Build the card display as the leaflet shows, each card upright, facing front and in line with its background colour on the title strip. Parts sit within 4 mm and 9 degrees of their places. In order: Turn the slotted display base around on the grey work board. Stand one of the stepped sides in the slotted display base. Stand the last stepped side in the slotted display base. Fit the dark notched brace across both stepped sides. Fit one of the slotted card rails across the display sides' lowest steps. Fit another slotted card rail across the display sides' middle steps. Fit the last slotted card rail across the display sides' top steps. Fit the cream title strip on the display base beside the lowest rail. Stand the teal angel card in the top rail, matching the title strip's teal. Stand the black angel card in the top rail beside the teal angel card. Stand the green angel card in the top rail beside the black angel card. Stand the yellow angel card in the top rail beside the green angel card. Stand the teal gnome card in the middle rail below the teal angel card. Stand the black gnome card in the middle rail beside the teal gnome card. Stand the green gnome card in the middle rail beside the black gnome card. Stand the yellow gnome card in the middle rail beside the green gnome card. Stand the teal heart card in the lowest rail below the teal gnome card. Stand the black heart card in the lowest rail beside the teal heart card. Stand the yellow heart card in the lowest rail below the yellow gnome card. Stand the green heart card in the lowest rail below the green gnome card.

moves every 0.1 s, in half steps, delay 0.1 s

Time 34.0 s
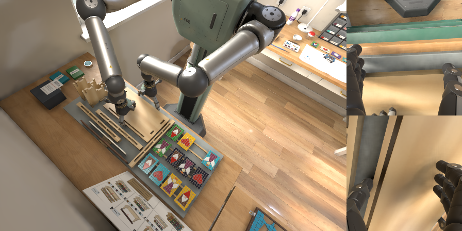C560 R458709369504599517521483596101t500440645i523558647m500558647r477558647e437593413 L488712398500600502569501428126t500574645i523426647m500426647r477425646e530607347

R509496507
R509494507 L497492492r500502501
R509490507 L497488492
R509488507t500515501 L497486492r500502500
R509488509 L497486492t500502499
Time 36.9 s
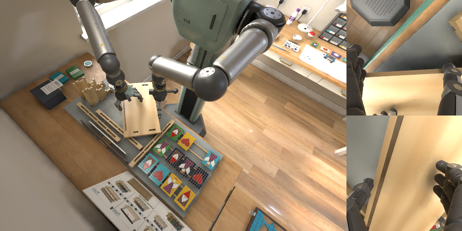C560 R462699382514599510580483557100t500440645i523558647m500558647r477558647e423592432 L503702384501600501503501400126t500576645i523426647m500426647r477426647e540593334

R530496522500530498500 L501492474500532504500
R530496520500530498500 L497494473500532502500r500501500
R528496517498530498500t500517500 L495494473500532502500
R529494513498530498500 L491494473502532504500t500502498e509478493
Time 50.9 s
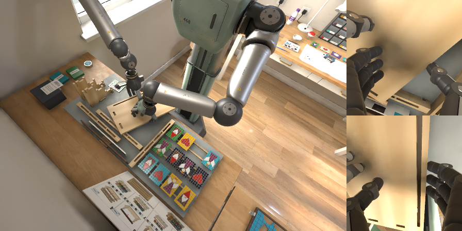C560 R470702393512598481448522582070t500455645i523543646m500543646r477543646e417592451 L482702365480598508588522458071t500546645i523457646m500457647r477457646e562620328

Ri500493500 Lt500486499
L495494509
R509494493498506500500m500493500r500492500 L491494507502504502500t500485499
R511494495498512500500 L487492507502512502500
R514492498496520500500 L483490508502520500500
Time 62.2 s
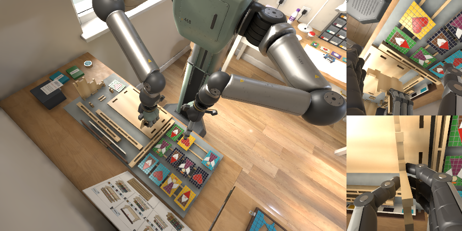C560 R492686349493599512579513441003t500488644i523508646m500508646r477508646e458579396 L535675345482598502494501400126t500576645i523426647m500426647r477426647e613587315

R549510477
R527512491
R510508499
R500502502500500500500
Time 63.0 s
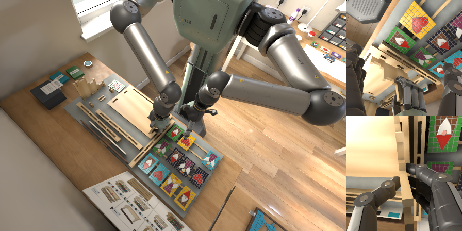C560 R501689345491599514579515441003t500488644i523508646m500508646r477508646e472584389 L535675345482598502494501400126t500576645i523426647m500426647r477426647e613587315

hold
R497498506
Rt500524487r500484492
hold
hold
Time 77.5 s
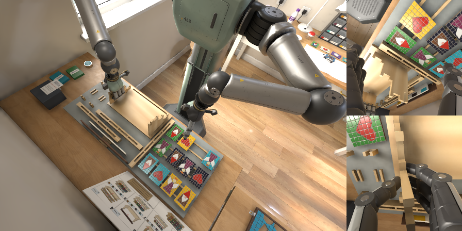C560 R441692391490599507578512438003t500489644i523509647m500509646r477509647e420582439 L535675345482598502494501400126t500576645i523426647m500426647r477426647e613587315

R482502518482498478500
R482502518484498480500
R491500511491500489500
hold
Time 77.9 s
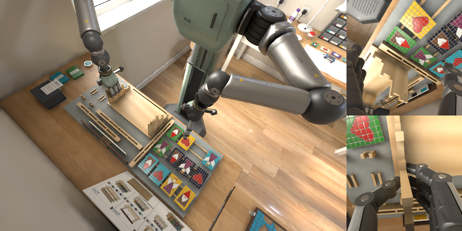C560 R437693394505600496578494438003t500489644i523509647m500509646r477509646e415584457 L535675345482598502494501400126t500576645i523426647m500426647r477426647e613587315

hold
hold
hold
hold
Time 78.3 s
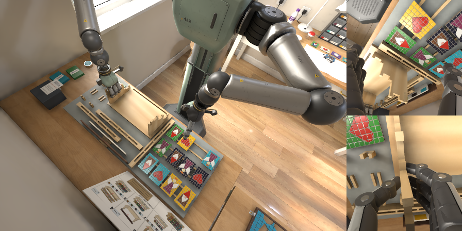C560 R438693394505600496578493438003t500489644i523509647m500509646r477509647e415584458 L535675345482598502494501400126t500576645i523426647m500426647r477426647e613587315

hold
R502498504
hold
Rt500525486i500483491
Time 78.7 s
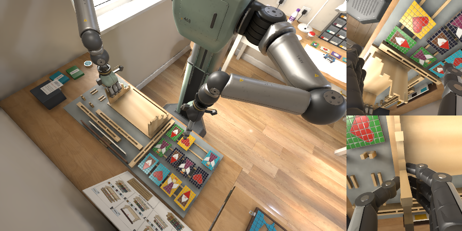C560 R438693394505600496578493438003t500489644i523509647m500509646r477509646e415584458 L535675345482598502494501400126t500576645i523426647m500426647r477426647e613587315

hold
hold
R500502504500500498500t500513494i500491496m500493497r500492497
R497506506498500498500t500501500i500500501m500500501r500499500
Rt500499500i500501500m500501500r500501500
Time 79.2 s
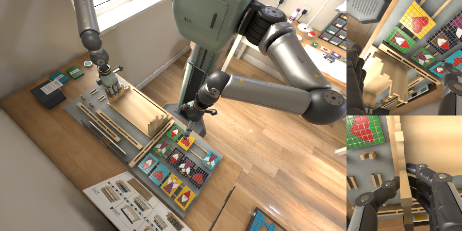C560 R438694395506600495578493438004t500488644i523509647m500509646r477509647e415584459 L535675345482598502494501400126t500576645i523426647m500426647r477426647e613587315

hold
Rt500500499i500501499m500501499r500501499
R502498500t500499500
R502488500t500495500i500505500m500505500r500505500
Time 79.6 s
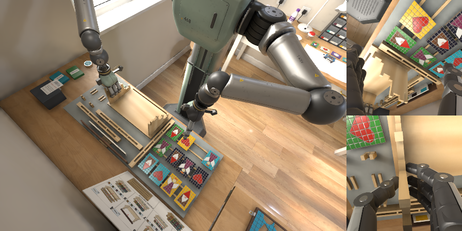C560 R437694395506600495578492438008t500486645i523511647m500511646r477511647e415585460 L535675345482598502494501400126t500576645i523426647m500426647r477426647e613587315

R502474502t500492500i500508500m500507500r500507500
R502454502t500494500i500506500m500506500
R502440502t500497500
R500432502r500501500e501464510
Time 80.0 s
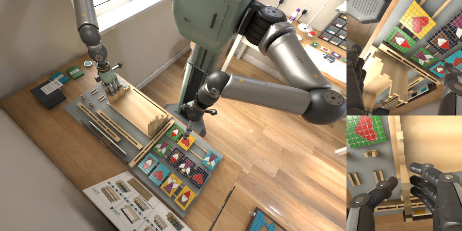C560 R437687395506600495578492438020t500480645i523517647m500517646r477517646e415582461 L535675345482598502494501400126t500576645i523426647m500426647r477426647e613587315

R500432498500496500500t500501500e504462502
R502442486500488500500
R501454474500482500500i500498500m500499500r500499500
R499472460502474500500t500505500i500496500m500496500r500495500
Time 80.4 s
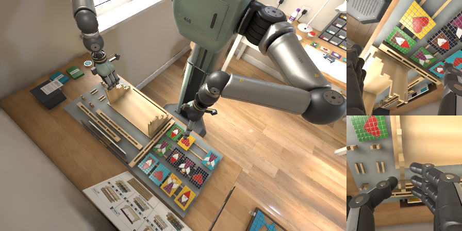C560 R437673393506600494582492443020t500480645i523518647m500518646r477518646e415575463 L535675345482598502494501400126t500576645i523426647m500426647r477426647e613587315

R500490450502466502500t500506498i500496499m500497499r500497499
R500504446500462502500t500501500i500499500m500499500r500499500
R500514448500462502500t500502500i500499500m500498500r500498500
R500520448500462502500t500508498i500496499m500496499r500496499
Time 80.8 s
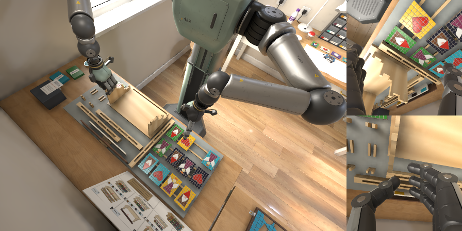C560 R437672382506600497594493466014t500484644i523515646m500515646r477515646e417572452 L535675345482598502494501400126t500576645i523426647m500426647r477426647e613587315

R498524447498464504500t500500501i500499500m500500501r500500501e522502434
R498526447498462504500t500501500i500499500m500499500r500499500
R500526448498462502500t500497502i500501501m500500501r500501501
R500526446500462502500t500498501
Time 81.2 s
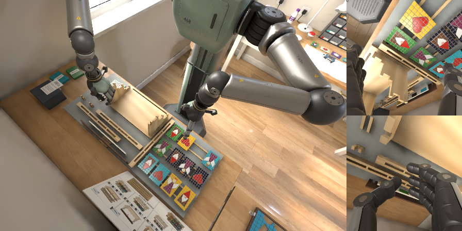C560 R436678370505600498600495494010t500486644i523513646m500514646r477514646e421573439 L535675345482598502494501400126t500576645i523426647m500426647r477426647e613587315

R498524447500464504500
R500526448498464504500
R500526448498462502500
R498524447500462502500
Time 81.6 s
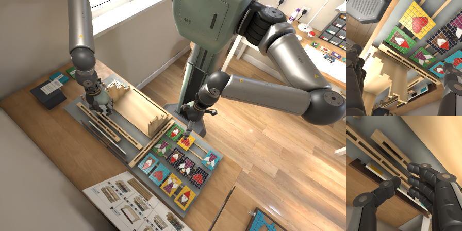C560 R436684357504600499597496523011t500485645i523514647m500513647r477514647e428576426 L535675345482598502494501400126t500576645i523426647m500426647r477426647e613587315

R498526447500462502500
R500524448498462502500
R500526448498464502500e545536445
R498526449498464504500e550544449
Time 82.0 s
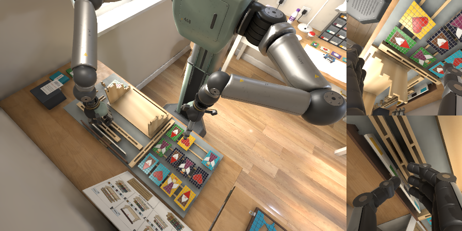C560 R435690345503600500587497550011t500485645i523514647m500513647r477514647e437580413 L535675345482598502494501400126t500576645i523426647m500426647r477426647e613587315

R498526449498464504500e557548446
R498524451500464502500e571554446
R499522456500466502500e578558451
R500516466498474502500e567550461
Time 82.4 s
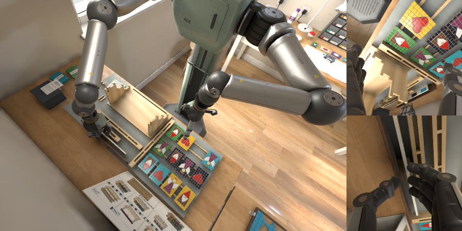C560 R435696333502600501570498572011t500485645i523514647m500513647r477514647e449590402 L535675345482598502494501400126t500576645i523426647m500426647r477426647e613587315

R500506480498484502500
R501502492498492502500
hold
R499498506
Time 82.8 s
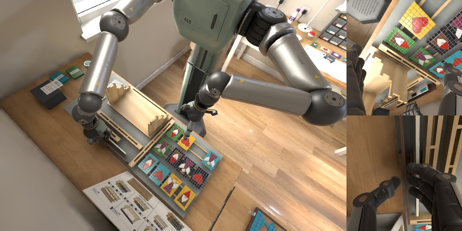C560 R435698328501600500562500579011t500485645i523514647m500513647r477514647e459597396 L535675345481598502494501400126t500576645i523426647m500426647r477426647e613587315

hold
hold
hold
hold
R501496508
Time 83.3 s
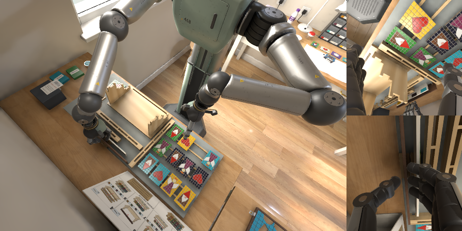C560 R435698328501600500562500579011t500485645i523514647m500513647r477514647e459597396 L535675345481598502494501400126t500576645i523426647m500426647r477426647e613587315

hold
hold
hold
hold
R501504506
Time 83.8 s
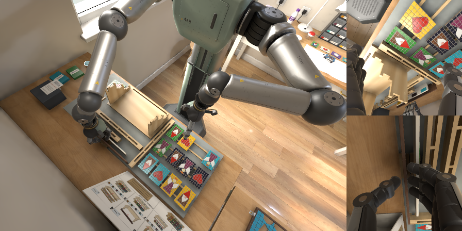C560 R434698329501600499562500579011t500485645i523514647m500513647r477514647e458596396 L535675345482598502494501400126t500576645i523426647m500426647r477426647e613587315

R501510506
R501516508502500500500
R501516506502502498500
R501514506
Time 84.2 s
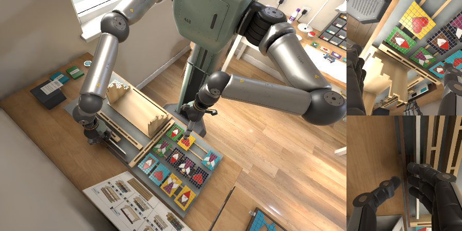C560 R434700329501600500562499579011t500485645i523514647m500513647r477514647e460599396 L535675345482598502494501400126t500576645i523426647m500426647r477426647e613587315

R501510506500500500500
R499510506
R500508502500500500500
R498504502
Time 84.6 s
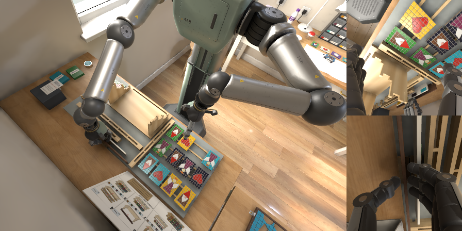C560 R434704329502600501562498578011t500485645i523514647m500513647r477514647e464604394 L535675345481598502494501400126t500576645i523426647m500426647r477426647e613587315

R500502504t500502500i500497500m500498500r500498500
R501502506t500505500i500494500m500495500r500494500
R499502506t500505500m500495500e512518499
Rt500505500i500494500m500494500r500494500e512516499
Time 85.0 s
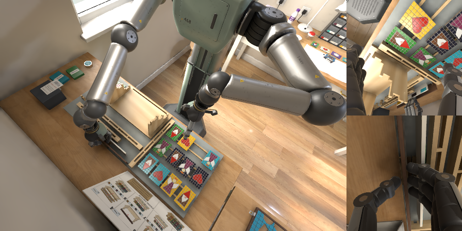C560 R434705328502600501562498578008t500486645i523512647m500512647r477512647e467606394 L535675345481598502494501400126t500576645i523426647m500426647r477426647e613587315

Ri500499500m500499500r500499500
Rt500510495i500493497m500494497r500494497
Rt500520489i500488494m500489494r500488494
Rt500527483i500483491m500484492r500484492
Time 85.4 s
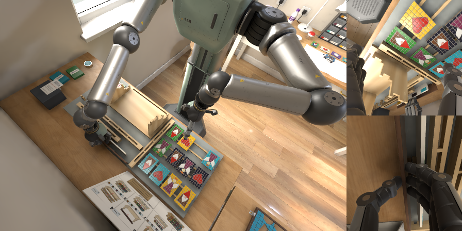C560 R434705328502600501562498578003t500489645i523510648m500510647r477510647e468608394 L535675345481598502494501400126t500576645i523426647m500426647r477426647e613587315

Rt500525484i500484492
R501496506
R501492508t500524485
R503486508e486482500
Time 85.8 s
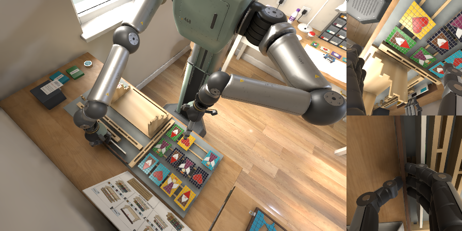C560 R434705328502600502562498578000t500491644i523509647m500509646r477509646e468608394 L535675345481598502494501400126t500576645i523426647m500426647r477426647e613587315

R503478510
R503472510
R503470510
R505468511
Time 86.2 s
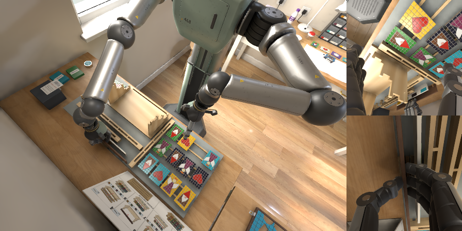C560 R434702329502600501562498578000t500491644i523509647m500509646r477509647e464602395 L535675345482598502494501400126t500576645i523426647m500426647r477426647e613587315

R508458517
R513446524
R520442537498500502500
R531448548498500502500
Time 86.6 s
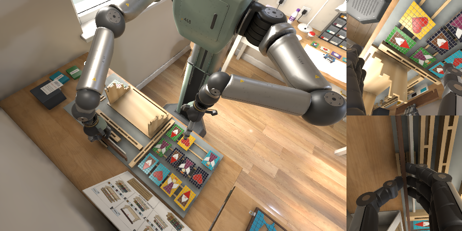C560 R436693331501600501562499578000t500491644i523509647m500509646r477509647e454593398 L535675344481598502494501400126t500576645i523426647m500426647r477426647e613587315

R542448557496500502500e435446555
R551446566496498504500
R558442573496498504500
R560442577496500504500t500523487
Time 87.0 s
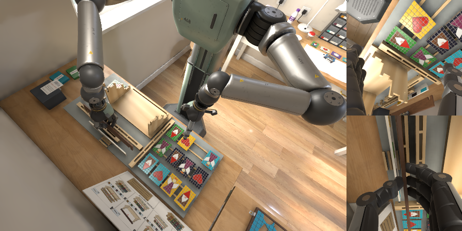C560 R444681342498600497562503578000t500492643i523509647m500509646r477509647e438580412 L535675345481598502494501400126t500576645i523426647m500426647r477426647e614587315

R559440579496500504500
R558442577496498502500e475462545
R554450571496498502500e488450535
R543468559498500502500e498458520
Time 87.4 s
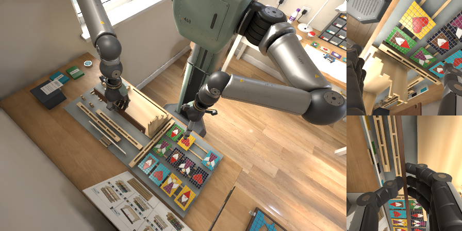C560 R457669358495600493561509578000t500491644i523509647m500509646r477509647e429571424 L535675345481598502494501400126t500576645i523426647m500426647r477426647e614587316

R533484544500500502500e499480510
R517500524500500500500e500498502
R507508511
hold
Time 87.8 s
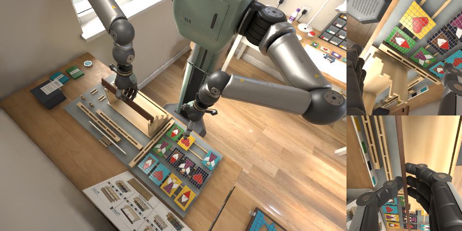C560 R464665367493599491561512578000t500492644i523509647m500509646r477509647e428565428 L535675345481598502494501400126t500576645i523426647m500426647r477426647e613587315

hold
R502498504
hold
hold
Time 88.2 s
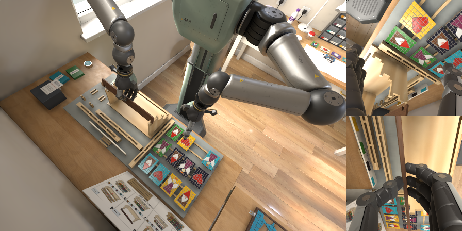C560 R464665368493599491561511578000t500492644i523509647m500509646r477509647e428565428 L535675345482598502494501400126t500576645i523426647m500426647r477426647e613587315

hold
R500500500
R500500500
hold
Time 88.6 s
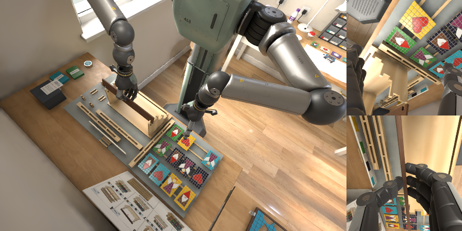C560 R464666367493599491561511578000t500492644i523509647m500509646r477509647e428565428 L535675345482598502494501400126t500576645i523426647m500426647r477426647e613587315

hold
R500504502t500522488i500484492r500484492
R498510500
R500510502
R500506502
